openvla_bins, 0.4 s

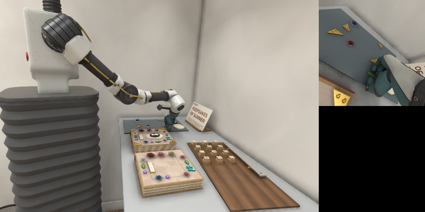R 54 151 1090, -5 97 23, -24 -24 94, 11, tips 18 28 106, 18 66 108, 6 43 74, -10 40 66, -22 39 60. Base. Camera 398, 5 -97 -23

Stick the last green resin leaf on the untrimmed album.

128 128 128 128 128 128 8 128 132 128 128 122 128 128 128 128 128 128 128 128 128 128 128 128 128
